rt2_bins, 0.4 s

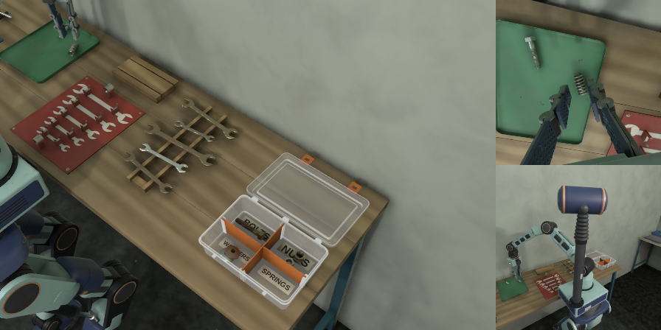R 502 347 874, 0 0 -100, 47 -88 0, 28. Base. Camera -140 -866 1851, 48 40 -79, 64 -77 0

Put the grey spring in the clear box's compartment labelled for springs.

0 126 126 97 128 128 128 203 128 128 128
